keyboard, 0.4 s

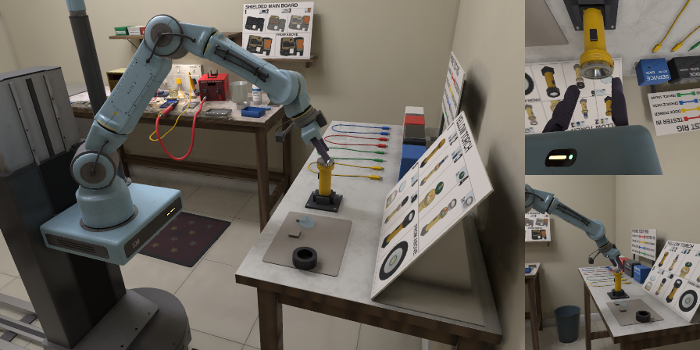R 151 375 923, 52 85 -6, 11 0 99, 50. Base. Camera 533, -2 44 90, 100 4 0

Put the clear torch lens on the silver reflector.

> a20 r5 s45 i4 e11 j12
